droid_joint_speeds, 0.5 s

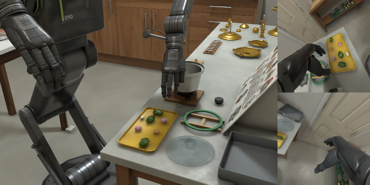R joints 50 76 -25 117 -108 86 -148, 424 -380 319, 0 0 -100, 100 0 0, 96, tips 15 -12 123, 21 106 124, 4 106 125, -13 107 122, -28 104 102. L joints 97 36 -117 105 79 -29 15, 453 57 121, 0 0 -100, -51 86 0, 59, tips 15 -9 125, 23 -84 126, 6 -84 126, -10 -40 66, -21 -39 60. Torso joints 340. Base. Camera 991 -700 584, -59 67 -46, 76 65 -3

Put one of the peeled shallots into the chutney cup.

[0.00, 0.00, 0.00, 0.00, 0.00, 0.00, 0.00, 0.00, 0.000, 0.000, 0.000, 0.000, 0.000, 0.000, 0.000, 0.000, 0.000, 0.000, 0.000, 0.000, 0.000, 0.000, 0.000, -0.23, -0.23, -0.02, -0.24, -0.24, 0.11, 0.17, 0.38, 0.000, 0.000, 0.000, 0.000, 0.000, 0.000, 0.000, 0.000, 0.000, 0.000, 0.000, 0.000, 0.000, 0.000, 0.000, 0.001, 0.000, 0.000, 0.000]
